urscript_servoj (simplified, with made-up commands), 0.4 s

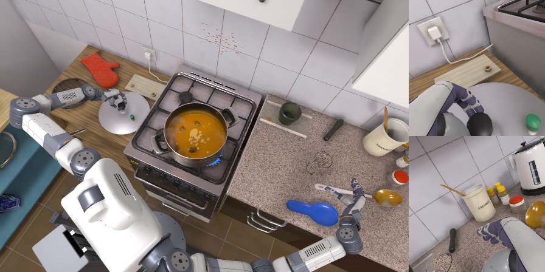R joints 50 43 -4 59 80 -56 26, 736 -457 342, 45 79 -42, 88 -48 5, 96, tips 15 -11 123, 21 104 125, 4 105 126, -13 105 121, -28 103 103. L joints 78 102 -115 88 142 -21 -33, 383 604 81, 10 -33 -94, -96 -28 0, 35, tips 15 -21 124, 24 -70 125, 6 -71 125, -10 -43 56, -22 -42 51. Torso joints 665. Base. Camera 116 -257 1326, 34 29 -89, 72 -69 5
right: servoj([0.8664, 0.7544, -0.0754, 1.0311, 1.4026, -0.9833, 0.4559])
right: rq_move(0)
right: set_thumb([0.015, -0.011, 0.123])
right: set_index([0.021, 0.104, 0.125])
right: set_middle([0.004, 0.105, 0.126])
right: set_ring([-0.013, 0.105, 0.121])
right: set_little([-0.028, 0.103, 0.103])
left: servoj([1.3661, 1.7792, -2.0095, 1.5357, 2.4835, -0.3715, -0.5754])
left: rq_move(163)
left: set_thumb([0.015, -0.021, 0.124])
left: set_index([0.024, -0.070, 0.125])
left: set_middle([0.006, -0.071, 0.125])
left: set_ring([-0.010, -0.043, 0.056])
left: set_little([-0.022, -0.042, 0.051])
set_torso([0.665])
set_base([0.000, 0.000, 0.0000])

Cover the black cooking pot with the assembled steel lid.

right: servoj([0.8694, 0.7513, -0.0768, 1.0253, 1.4020, -0.9818, 0.4521])
right: set_thumb([0.016, -0.012, 0.123])
right: set_index([0.021, 0.105, 0.125])
right: set_ring([-0.013, 0.104, 0.122])
left: servoj([1.3666, 1.7795, -2.0091, 1.5353, 2.4839, -0.3726, -0.5761])
left: rq_move(202)
left: set_thumb([0.018, -0.051, 0.115])
left: set_index([0.022, -0.056, 0.121])
left: set_middle([0.006, -0.057, 0.120])
left: set_ring([-0.010, -0.043, 0.055])
left: set_little([-0.021, -0.041, 0.052])
set_base([0.000, 0.000, -0.0001])
